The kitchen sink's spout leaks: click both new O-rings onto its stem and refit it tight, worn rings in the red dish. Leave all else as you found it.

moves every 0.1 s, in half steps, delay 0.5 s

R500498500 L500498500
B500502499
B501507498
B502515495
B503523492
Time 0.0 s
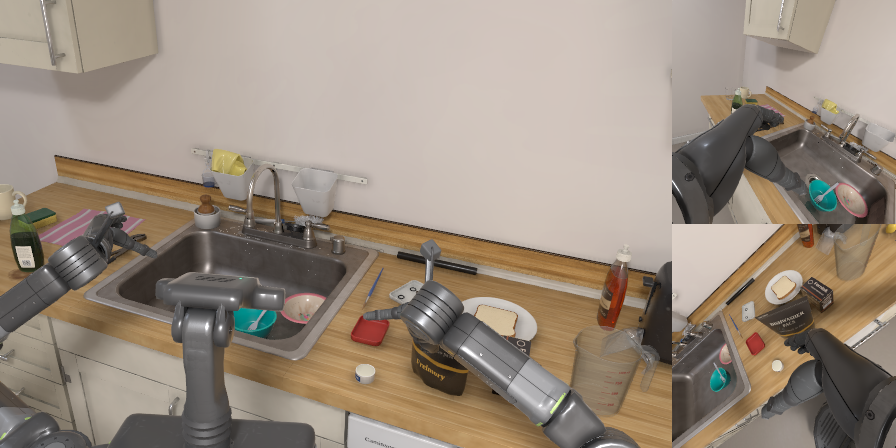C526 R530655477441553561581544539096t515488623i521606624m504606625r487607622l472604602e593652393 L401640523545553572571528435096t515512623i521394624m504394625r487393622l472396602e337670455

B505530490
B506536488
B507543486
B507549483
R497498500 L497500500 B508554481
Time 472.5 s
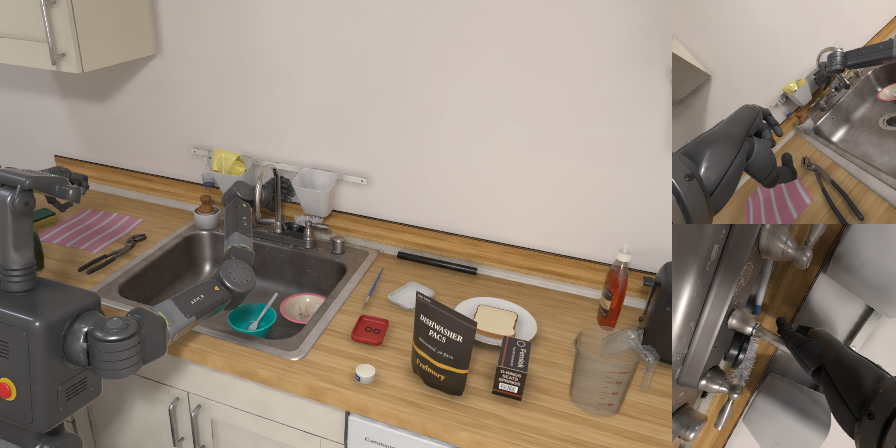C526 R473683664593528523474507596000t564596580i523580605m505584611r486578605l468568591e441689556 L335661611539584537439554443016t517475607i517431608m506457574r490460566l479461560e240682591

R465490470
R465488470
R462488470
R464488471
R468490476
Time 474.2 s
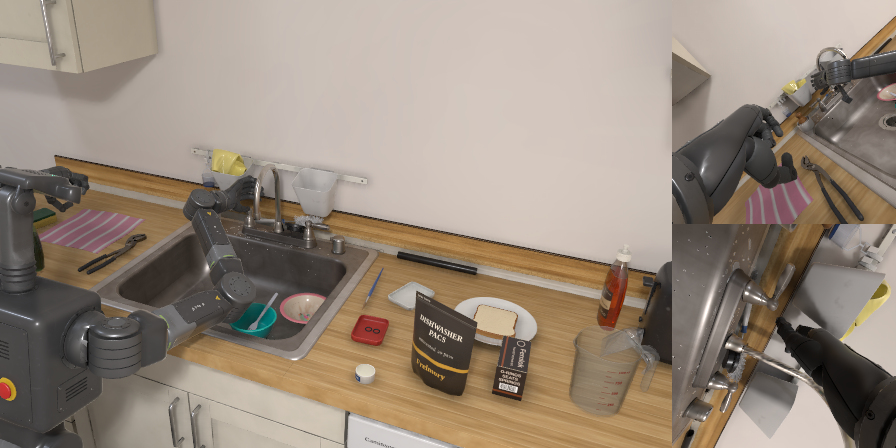C526 R451679654595521522478497598000t564596580i523580605m505584611r486578605l468568591e441697555 L335661611539584537439554443016t517475607i517431608m506457574r490460566l479461560e240682591

hold
R500498497t503498502i500501502
Rt512479514i500506511m500503503r500495499
Rt506447533i500515518m500507507r501480491l502491497
Rt478421541i500518516m501514511r503468476l506478487
Rt443415528i500514507m501518510r503470466l509475476
Rt447446512r503483473l512484476
Rt468471498i501504499m501507502l506493483
Rt488490497r500499494
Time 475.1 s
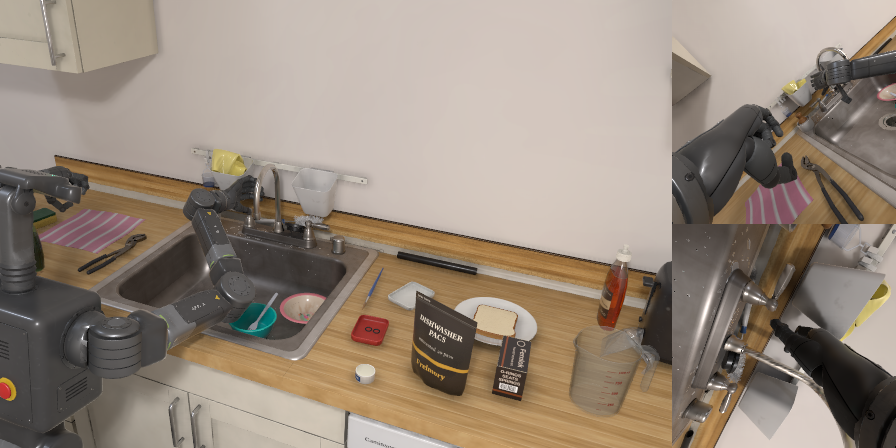C526 R451679654595521522478497598000t569590584i523583610m505585612r486577605l468568591e441697555 L335661611539584537439554443016t517475607i517431608m506457574r490460566l479461560e240682591

Rl501499496
Ri500502499
hold
Rt500499500
hold
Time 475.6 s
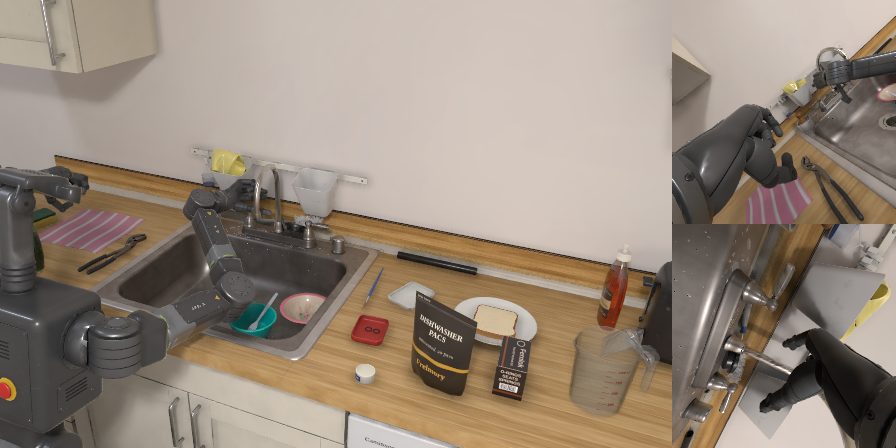C526 R451679654595521522478497598096t519493625i523602626m506606625r490540569l478540563e441697555 L335661611539584537439554443016t517475607i517431608m506457574r490460566l479461560e240682591

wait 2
Re503492500
Re511474497
Re520456495
Re521448493
Re518448493
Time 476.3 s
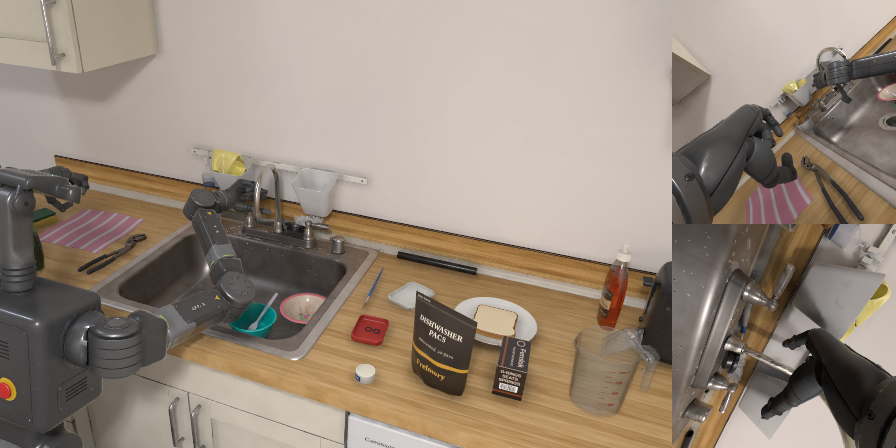C526 R451679654595521522478497598096t515487623i523602626m507607625r490540566l479539560e441697555 L335661611539584537439554443016t517475607i517431608m506457574r490460566l479461560e240682591

Re514444495
Re510444493
Re507444493
Re503444494
Re499446496
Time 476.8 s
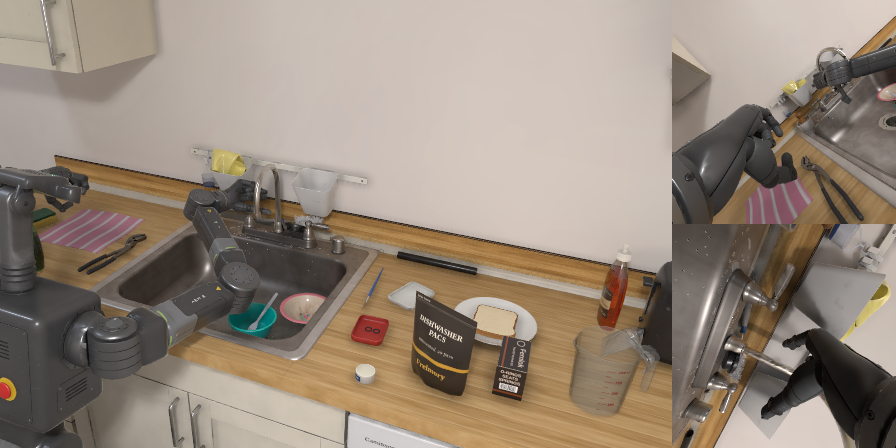C526 R451679654595521522479497598096t515487623i523602626m507607625r490540566l479539560e445690554 L335661611539584537439554443016t517475607i517431608m506457574r490460566l479461560e240682591

Re496452496
hold
hold
hold
hold
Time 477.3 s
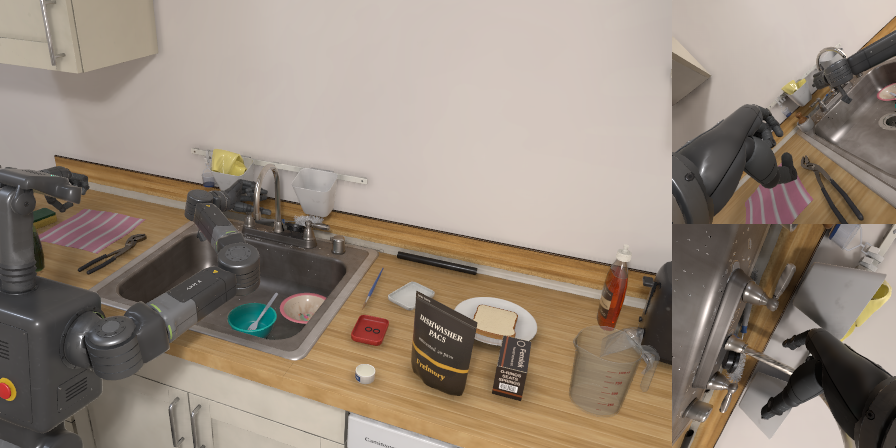C526 R451679654595521522479497598096t515487623i523602626m507607625r490540566l479539560e448675552 L335661611539584537439554443016t517475607i517431608m506457574r490460566l479461560e240682591

R493506493500500497500t500502501i500501500m500497500
R485514484500498494500t500505501i500498499m500494500
R472530474500494489500i500498499
R466542468500490486500t500507501i500496500m500494500
R471556467499486487500m500495500e520520486
R483558472500484492500e526522481
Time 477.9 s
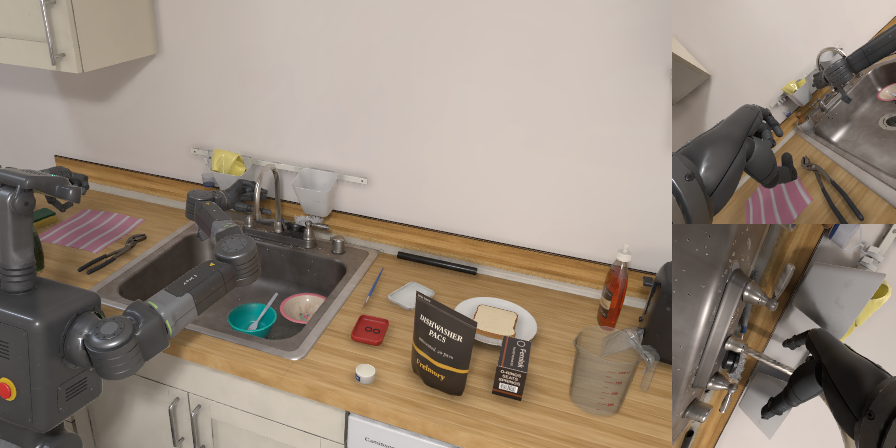C526 R451679654595521522479497598096t515488623i523602626m507606625r490540566l479539560e447669551 L335661611539584537439554443016t517475607i517431608m506457574r490460566l479461560e240682591

R503556483501482496500e530526476
R521552496500482497500e530526473
R537534509501484499500t499497499
R544522516500488500500t500504501i500497500m500497500r500500499l500500499
R546512522500490500500t500501500i501500500m500500501r500500501l500501500
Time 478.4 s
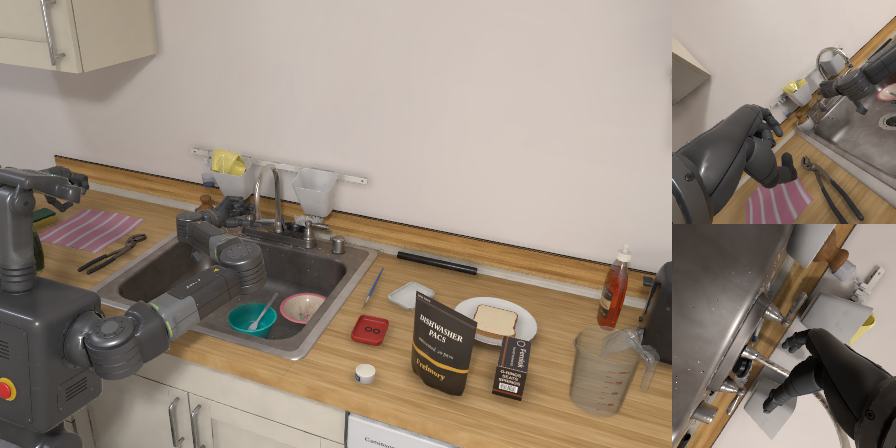C526 R444690648595512530470500595087t515495624i523597626m507597625r490540566l479539560e451673549 L335661611540584537439554443016t517475607i517431608m506457574r490460566l479461560e240682591

R545508523501492499500i500501500r500500501l500500501
R537506517501494499500m500502500l500500501
R522502512
R511498506500498500500
R503498500500498500500
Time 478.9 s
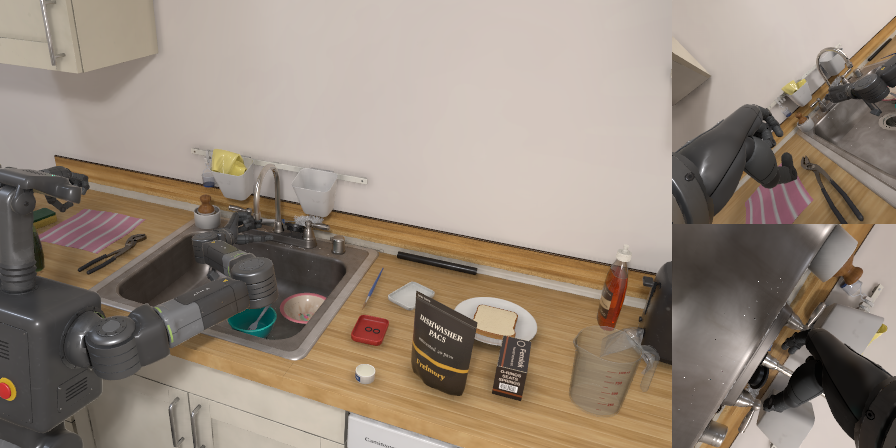C526 R451700650590510542457500590083t515498625i523595626m507595625r490540565l479539559e458678543 L335661611539584537439554443016t517475607i517431608m506457574r490460566l479461560e240682591

hold
hold
R505498470
R511498448
R526496458e526494466
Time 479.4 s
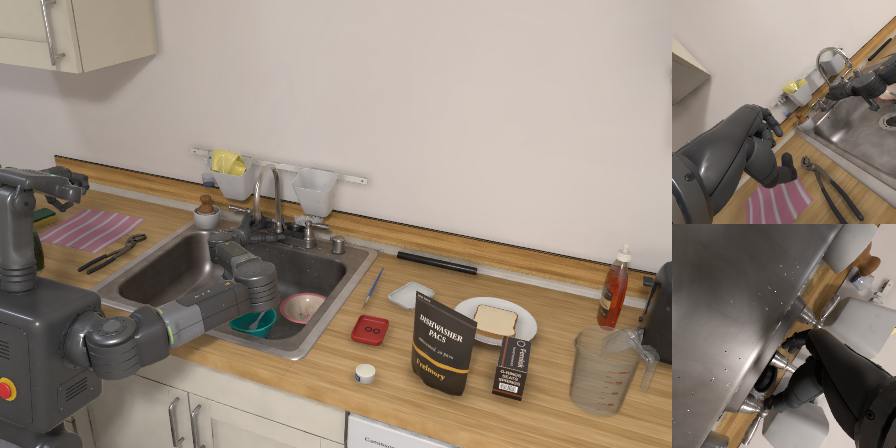C526 R457702654588509546454500589085t515497625i523597626m507597625r490540566l478539560e459680541 L335661611539584537439554443016t517475607i517431608m506457574r490460566l479461560e240682591

R531496486e512494483
R521498510e499498501
R514500520
R517500526
R525500526
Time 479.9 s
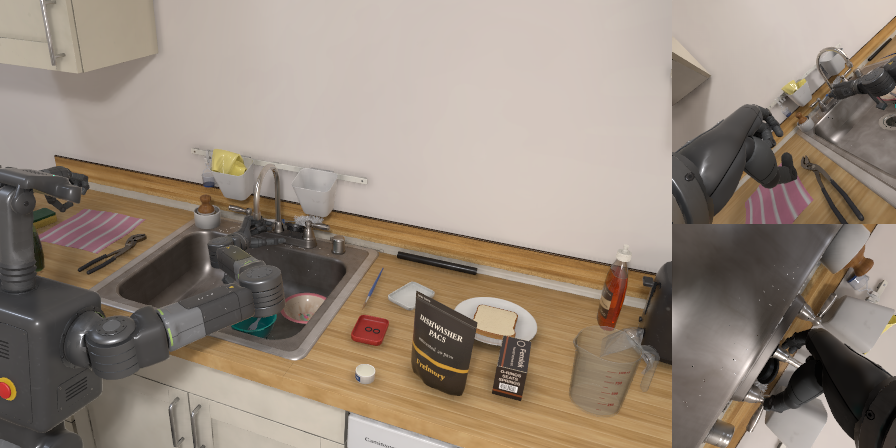C526 R459702648588509547453500588085t515497625i523597626m507597625r490540566l478539560e463680537 L335661611540584537439554443016t517475607i517431608m506457574r490460566l479461560e240682591

R536500523i500501499
R542500517i500497500m499500501
R544500513i500494501m499497501
R538498510i500491502m500495501
R515498516i500489502
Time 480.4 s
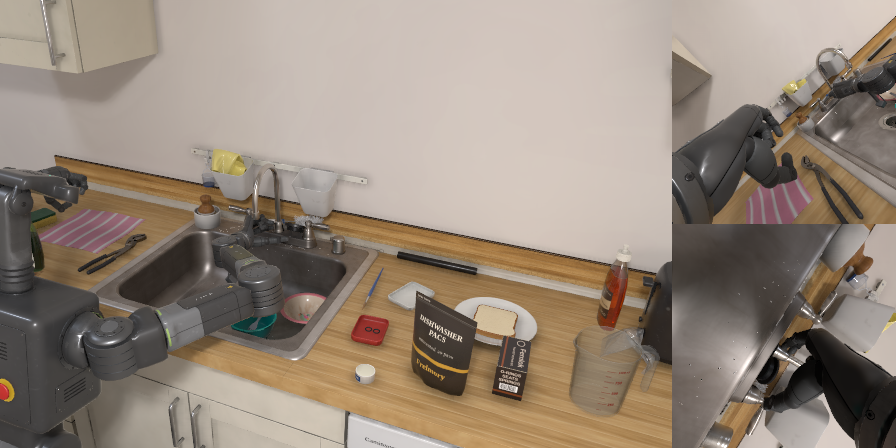C526 R459701650587509549451500587084t515497625i524596626m507595624r490540566l478539560e463680537 L334661611540584538439555443016t517475607i517431608m506457574r490460566l479461560e240682591

R497498523i500488503
R479500512i500489502
R466500497i500493501m500501500e489496514
R458498477i500502500e500492500
R461496463i500505500e510492487
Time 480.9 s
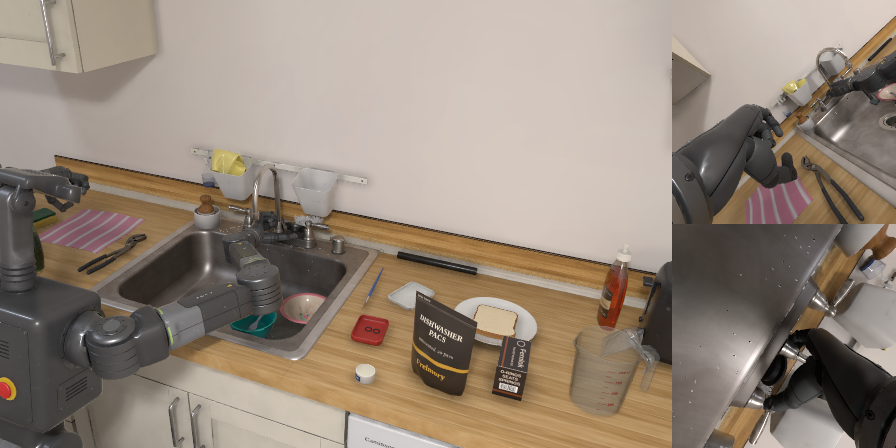C526 R466701656587509548452500588089t515497625i524604623m506597626r490540566l478539560e461680539 L335661611539584537439554443016t517475607i517431608m506457574r490460566l479461560e240682591

R479496447i500505500
R502498442
R523498461
R533498488
R523498509
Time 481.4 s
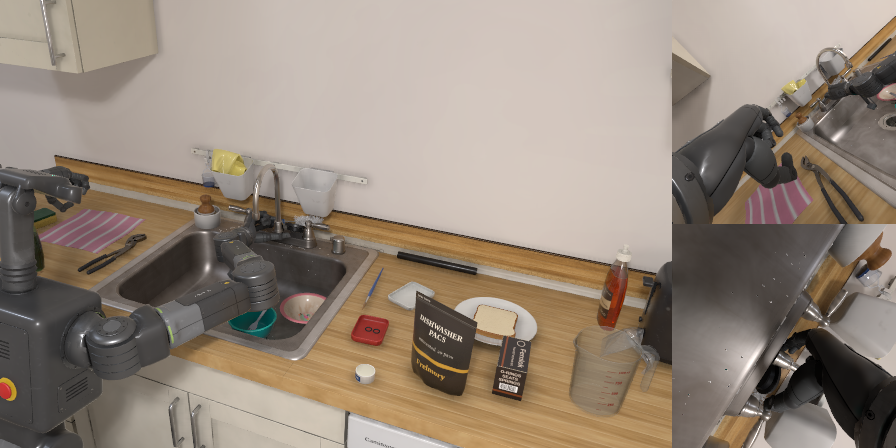C526 R459702656588509546453500588083t515497625i524593626m506597626r490540566l478539560e458680542 L335661611539584537439554443016t517475607i517431608m506457574r490460566l479461560e240682591

R515500519
R517500526i500501499
R525500529i499501499
R536500526
R544500519
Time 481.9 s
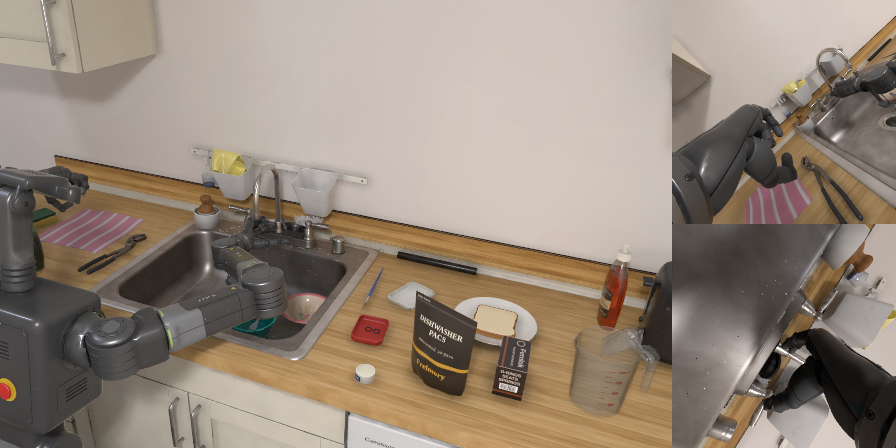C526 R460701648587509548452500588085t515497625i524596626m506597626r490540566l478539560e464680535 L335661611539584538439555443016t517475607i517431608m506457574r490460566l479461560e240682591

R542500512i500495501
R535500510i500492502m501495500e491496511
R514498517i500489503
R497498523i500488503m500499500
R480498514i500489502
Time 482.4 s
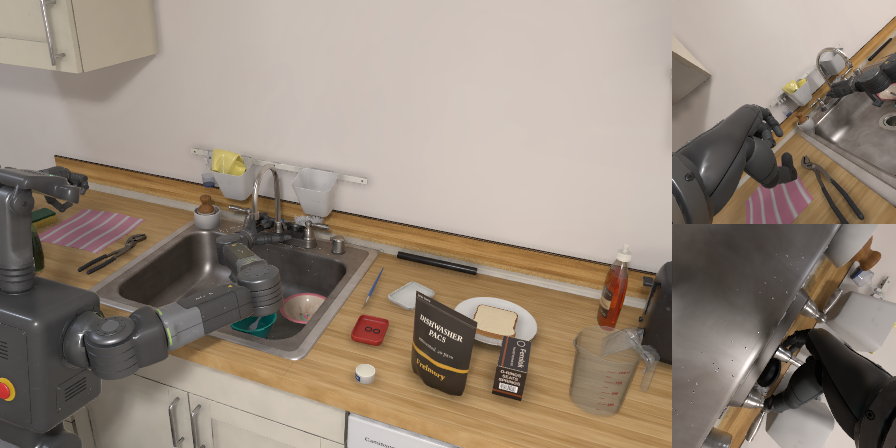C526 R462701654587509549451500587090t515497625i523602624m506600625r490540566l478539560e462680538 L335661612539584537439554442016t517475607i517431608m506457574r490460566l479461560e240682591

R468498495
R458496477i501500500
R461496463i500504500
R481498449i500505500
R502498442e529494464
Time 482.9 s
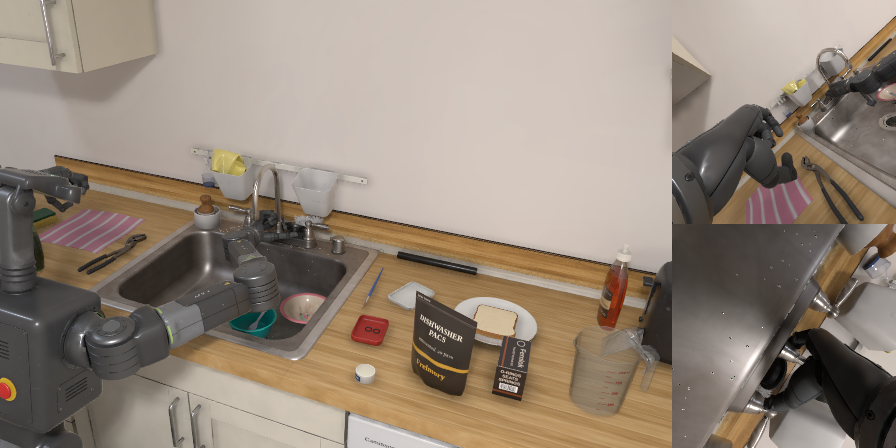C526 R466702659588509546453500588083t515497625i523595626m507596625r490540566l478539560e459680541 L335661611539584538439554443016t517475607i517431608m506457574r490460566l479461560e240682591

R523498461e523492469
R530498488
R523500509
R514500520
R517500526i500501499
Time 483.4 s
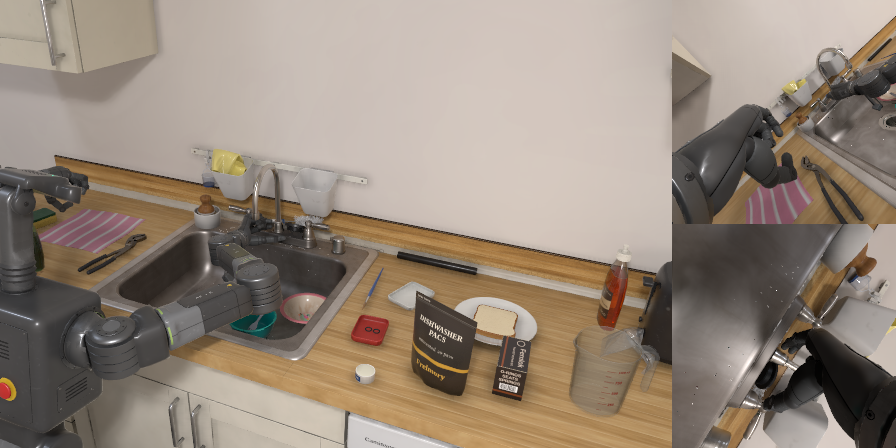C526 R458702651588509546453500588084t515497625i524596626m506597626r490540566l478539560e461680539 L335661611540584537439554443016t517475607i517431608m506457574r490460566l479461560e240682591

R524502527m500501500
R536502523m500504501
R544502519m500501501
R544500513i500495501
R538500510i500492502m500496501
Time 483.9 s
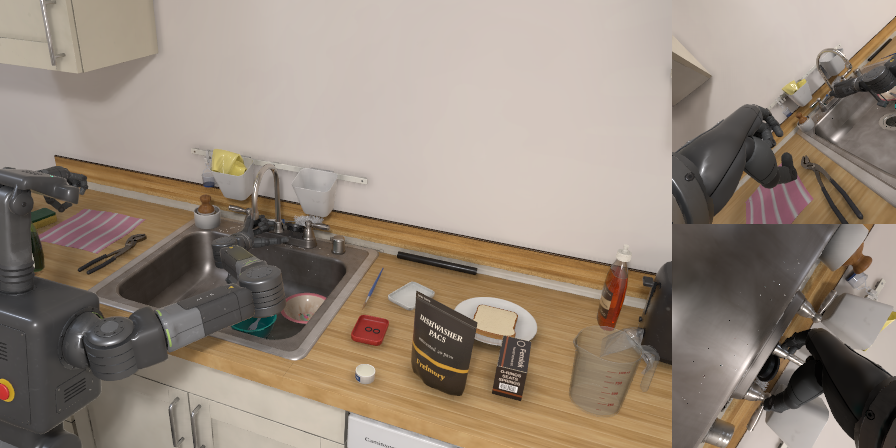C526 R460701649587509548451500587084t515497625i524596626m506596625r490540566l478539560e463679536 L334661611540584538439555443016t517475607i517431608m506457574r490460566l479461560e240682591

R514498517i500489503m500496501
R495498524i500488503m500499500
R479498512i500489503
R468498495i500494501e490494513
R459498478i500502500e500492500
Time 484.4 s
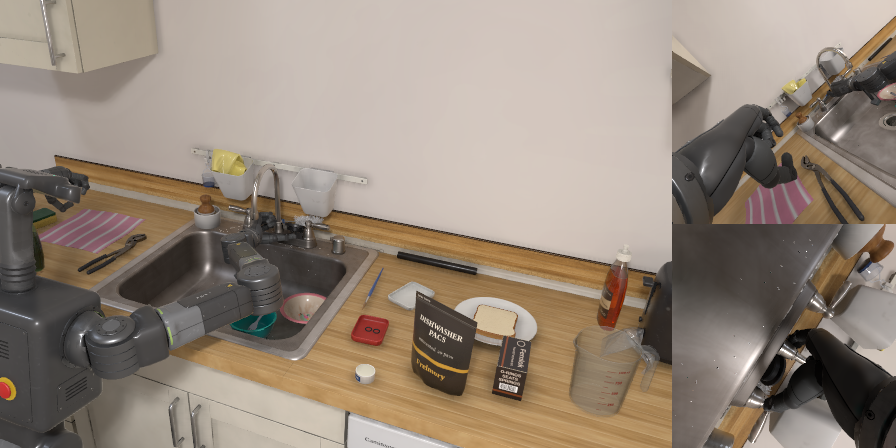C526 R466702656587509548452500588090t515497625i524604623m506599625r490540566l478539560e461680539 L335661612539584537439554442016t517475607i517431608m506457574r490460566l479461560e240682591

R461496468i500505499e506494494
R475498474
hold
hold
hold
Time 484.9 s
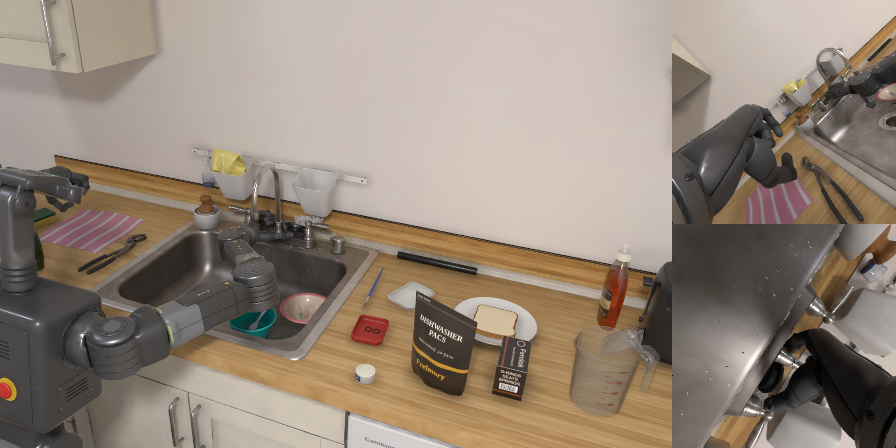C526 R462702658588509546453500589082t515497625i524591626m506597626r490540566l478539560e458680542 L335661611539584537439554443016t517475607i517431608m506457574r490460566l479461560e240682591

hold
hold
R503498469
R509498446
R525496456
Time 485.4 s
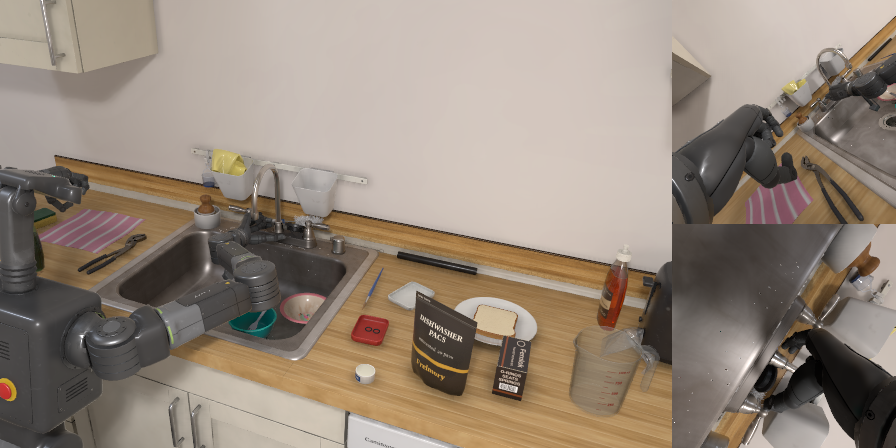C526 R457702654588509546454500589085t515497625i524597626m506597626r490540566l478539560e459679541 L335661611539584537439554443016t517475607i517431608m506457574r490460566l479461560e240682591

R531496486
R523498509
R511500520
R515500527
R524500527i500505500
R534500523i500503500
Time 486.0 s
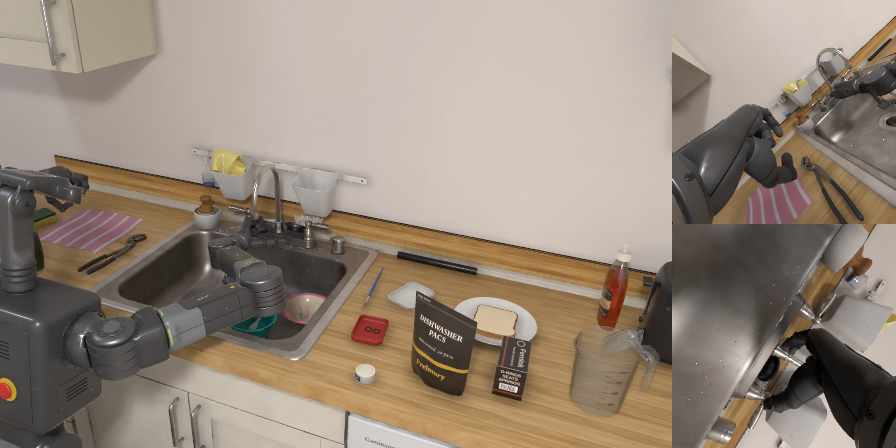C526 R459701647588509546453500588085t515497625i524597626m506597626r490540566l478539560e464679536 L335661611540584537439554443016t517475607i517431608m506457574r490460566l479461560e240682591

R542500517i500499500e493496507
R542498512i500495501m500496500
R535496510i500492501m500494500
R515498519i500489502m500495500
R495498524i500488502m500499500
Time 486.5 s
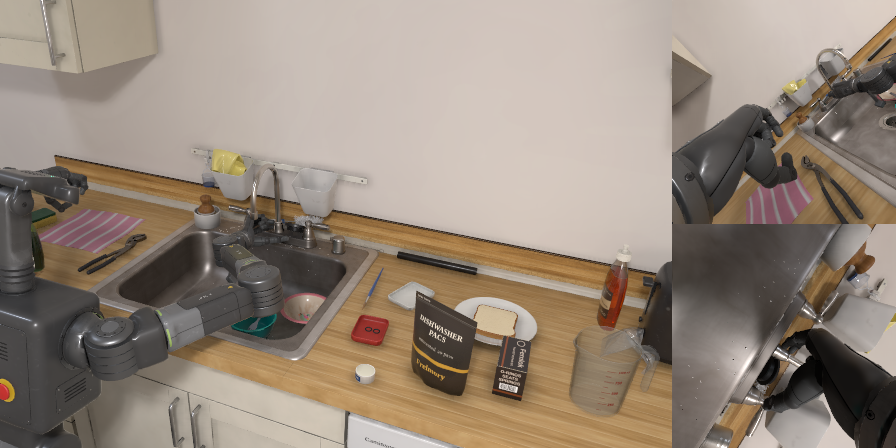C526 R460701651587509549451500587085t515497625i524597625m506597625r490540566l478539560e462680537 L334661611540584538439555443016t517475607i517431608m506457574r490460566l479461560e240682591

R477498514i500490502m500501500
R465498495
R459496475i500502500
R461496466i500504500
R476496476i500504500
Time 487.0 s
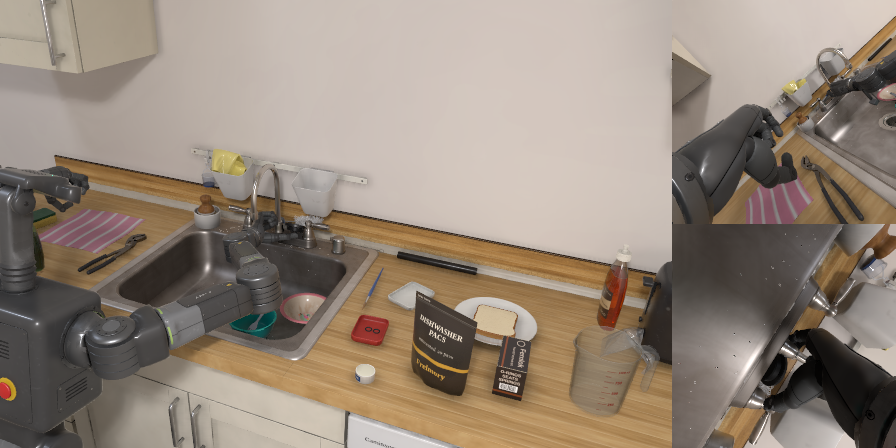C526 R466701657588509548452500588088t515497625i524603624m506596625r490540566l478539560e460680540 L335661611539584537439554443016t517475607i517431608m506457574r490460566l479461560e240682591

hold
hold
hold
R500498497
hold
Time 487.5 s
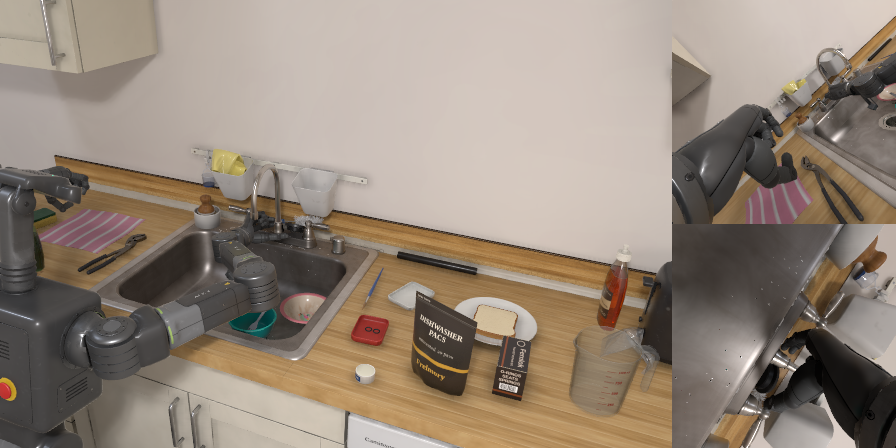C526 R458701655588509546453500589084t515497625i524595626m506596625r490540566l478539560e459680541 L335661611540584537439554443016t517475607i517431608m506457574r490460566l479461560e240682591

R503498483e507492490
R508498456501498499500
R518496452
R530500473500500500500
R530500499
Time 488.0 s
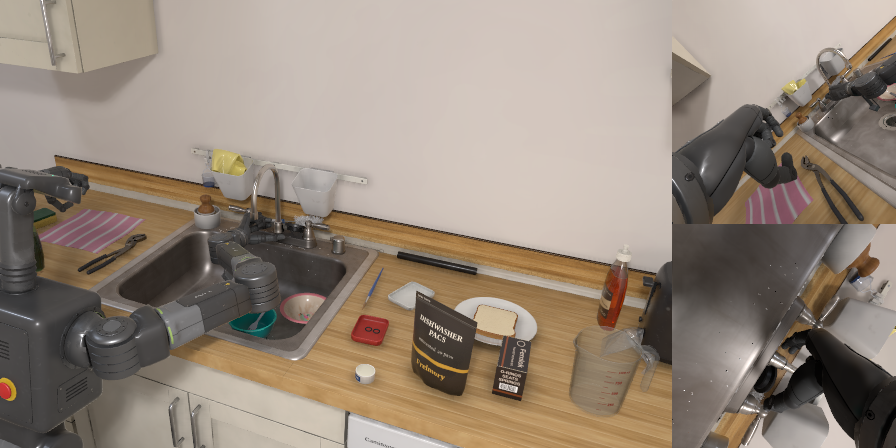C526 R457702654588509546453500589085t515497625i524597626m506596625r490540566l478539560e459680541 L335661611539584537439554443016t517475607i517431608m506457574r490460566l479461560e240682591

R514500514
R514500523
R518500527i500502499
R528500526
R539500520m500501501
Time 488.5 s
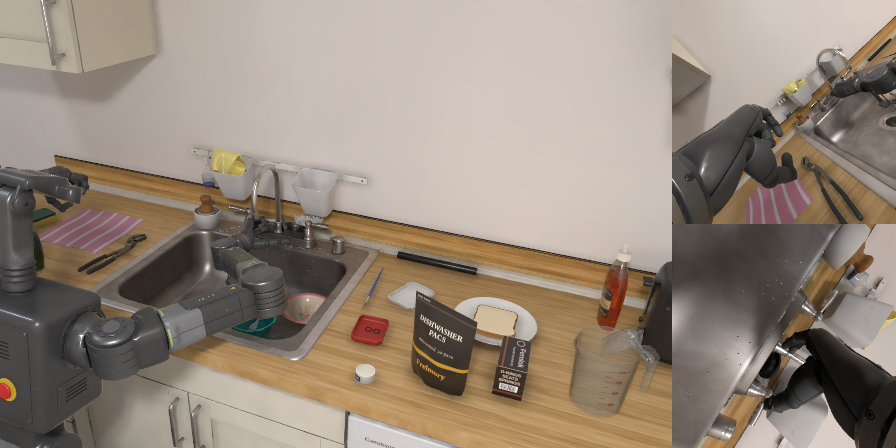C526 R460701648588508548452500588084t515497625i524596626m506596625r490540566l478539560e464679535 L335661611539584538439554443016t517475607i517431608m506457574r490460566l479461560e240682591

R542500515i500497501
R541498510i500494502m501497501
R527498513i500491502m501495501
R504498521i500489503e478496527
R486498520i500488503m500499500
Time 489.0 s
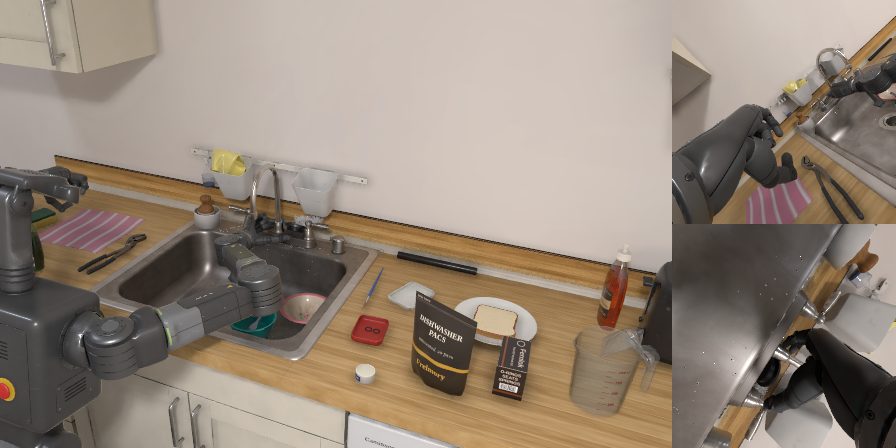C526 R461701653587509549451500587087t515497625i524600624m506598624r490540566l478539560e462680538 L334661611540584537439554442016t517475607i517431608m506457574r490460566l479461560e240682591

R472498505i500491502m500501500
R462498484i500498501
R459496470i500503499
R468496470i500504499
R483496483i500503499
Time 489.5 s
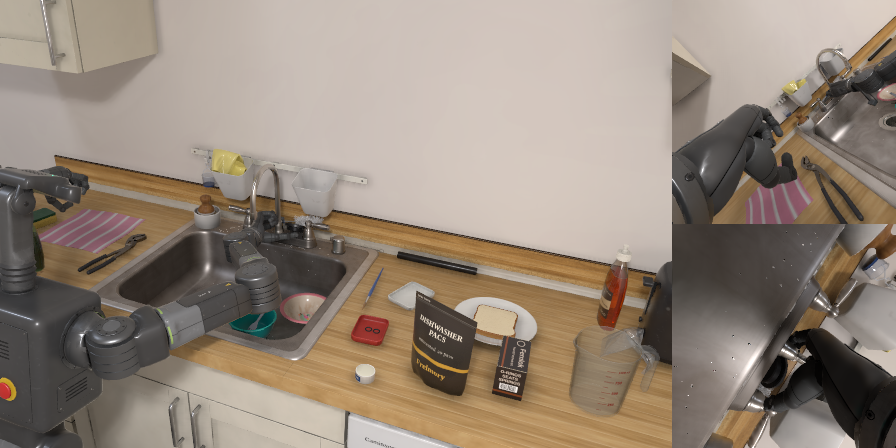C526 R466702658588509548452500588086t515497625i524600625m507596626r490540566l478539560e460680540 L335661611539584537439554443016t517475607i517431608m506457574r490460566l479461560e240682591

R497498494
Ri500501500
hold
hold
R499498504500494500500t500502500i500498500m499498500
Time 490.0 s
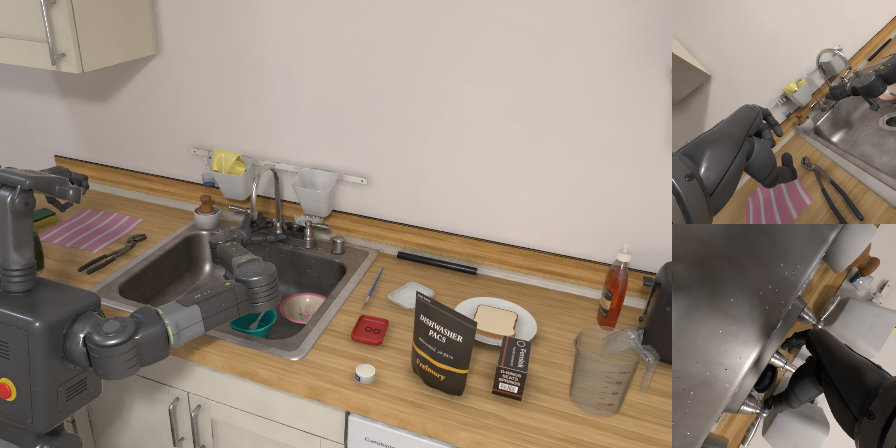C526 R457701654588508547453500588084t515497625i524595626m507597626r490540566l478539560e459680541 L335661611540584537439554443016t517475607i517431608m506457574r490460566l479461560e240682591

R498498510500488500500t500508500i500492500m499492500
R498498516500482500500t500511500i500489500m500489500
R498500518500476500500t500511500i500489500m500489500
R505500520500474500500t500511500i500489500m500488500
R511500517500472500500t500510500i500490500m500489500e510500487
R517500512500476500500t500503500i500495500m500494500
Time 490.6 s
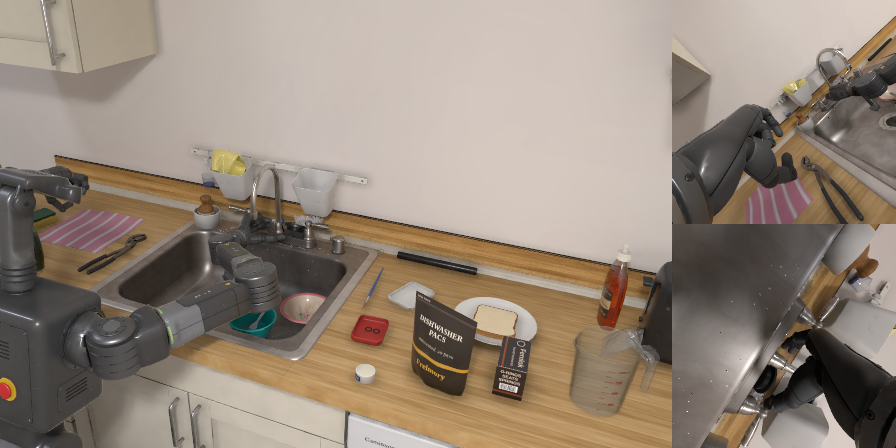C526 R457702654588508547453500588085t515497625i524597626m507597626r490540566l478539560e460680541 L335661611539584537439554443016t517475607i517431608m506457574r490460566l479461560e240682591

R517498506500480500500t500502500i500497500m500497500
Rt500503500
R504498499500496500500t500506499i500495499m500496499r500500499l501500499
Rt500501500i500499500m500500499
Rt499500500
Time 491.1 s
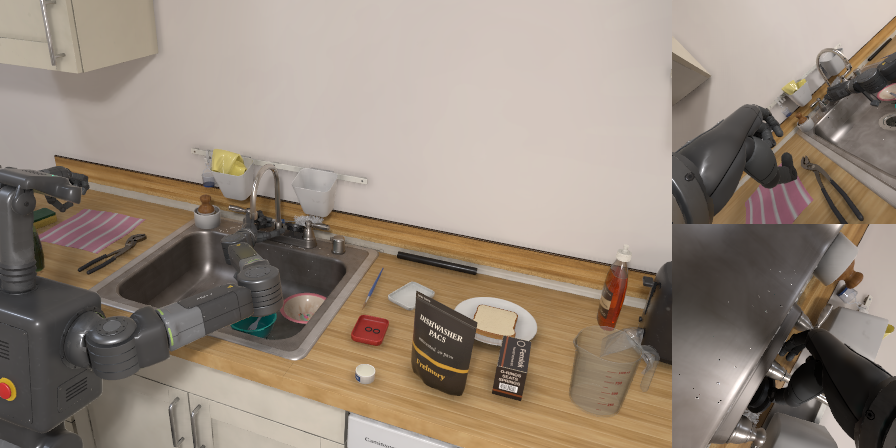C526 R457702660577508563437500578053t515512625i524580626m506580626r490540566l478539560e462681538 L335661611539584537439554443016t517475607i517431608m506457574r490460566l479461560e240682591

Rt499502500i500498500m500497500
Rt500505500i500494500
Rt500505500m500496500
Rt500505500i500495500m500495500
R499498499500502500500t500504500
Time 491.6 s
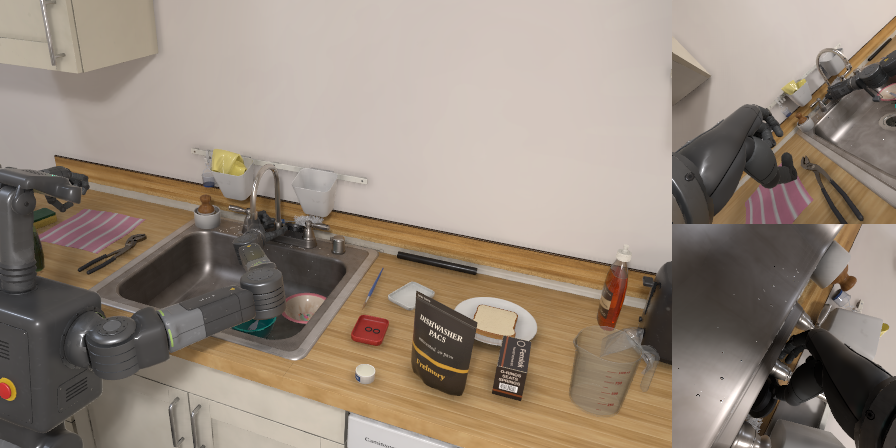C526 R459702662569509572428501570040t516519624i524574625m506574625r490540566l479539560e463681537 L335661611539584537439554443016t517475607i517431608m506457574r490460566l479461560e240682591

Rt500504500i500499500m500496500
Rt500504500m500495500
Rt500499500
R500496497501502501500t500501500i500498500m500501500
Rt502522493i498488497m500491496r500500499l500500499
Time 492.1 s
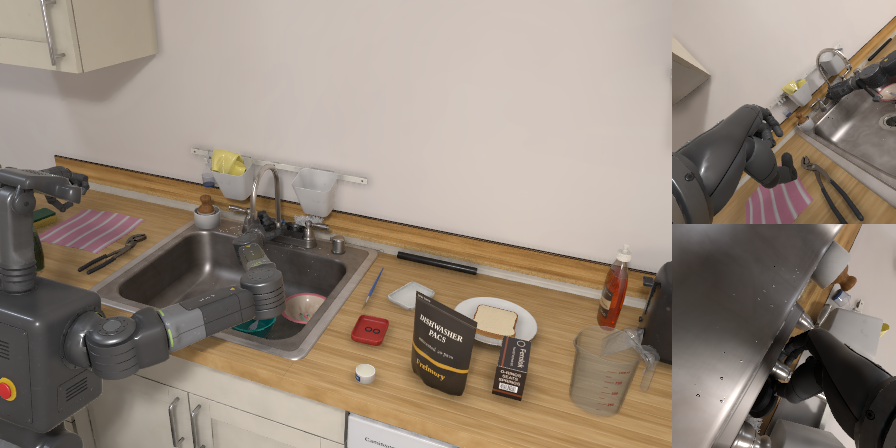C526 R459702662569509571428501570030t515524624i524569626m506569625r490540566l479539559e463681537 L335661611539584537439554443016t517475607i517431608m506457574r490460566l479461560e240682591

Rt505542481i497478492m499481491r500500497l500500497
Rt508552468i496471487m499474486
R499498499t508550469r500500497l501500497
R499498499500502500500t508550469i496470487r500500497
Rl501501498
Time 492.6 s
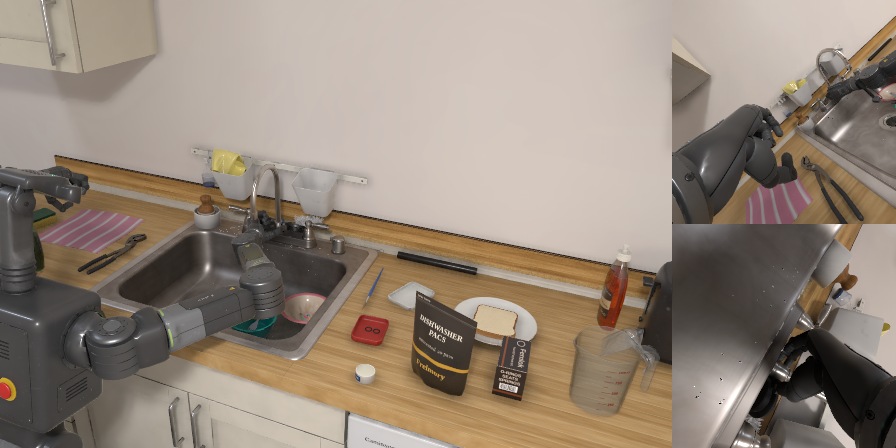C526 R459702662570509571429500571027t515525625i524569626m506566626r490540566l479539559e463681537 L335661611539584537439554443016t517475607i517431608m506457574r490460566l479461560e240682591

Rm501475486r500500497l500501498
R499496499501504499500
R497496500500514500500r500501497l500500498
R496498501500526500500
R494500503500534500500
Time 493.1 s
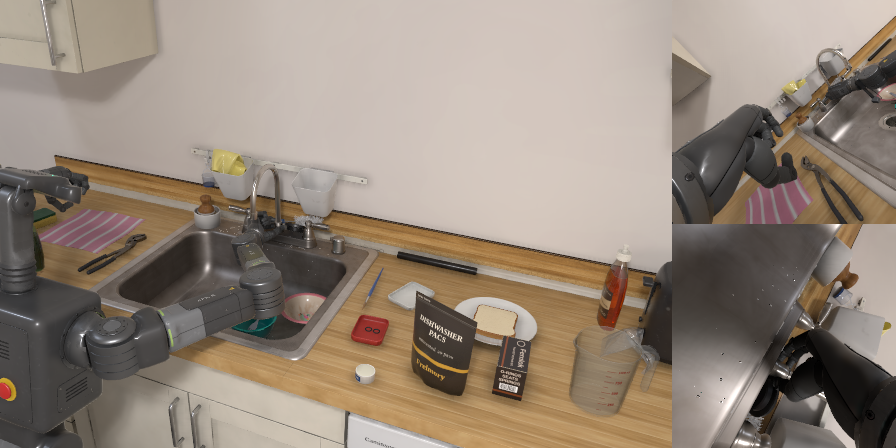C526 R459702662571509570430500572021t514530624i522567625m503564624r490540561l479539555e463681537 L335661611539584537439554443016t517475607i517431608m506457574r490460566l479461560e240682591

R496500504500538500500t507550469r500501499l500501499
R496500504500540500500
R496500504500540500500e446498550
R497500506500538500500r499501499l500501499
R499500504501532501500
